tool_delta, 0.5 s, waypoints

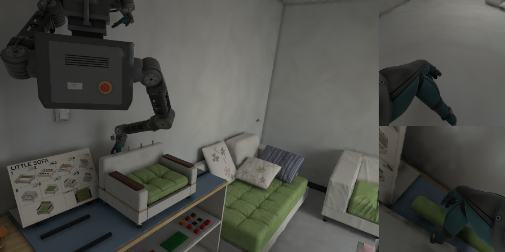R -398 669 1485, 34 89 -29, -70 45 56, 78, tips 15 0 125, 21 93 126, 4 93 125, -12 94 122. L -426 -175 1557, -69 54 48, -40 27 -88, 96, tips 15 12 123, 21 -106 124, 4 -106 125, -13 -107 122. Base. Camera 864, 2 25 97, 100 -9 0

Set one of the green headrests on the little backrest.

R496536566500500501499t500500500i500500500m500500500r500500500 L500500500 B500500500
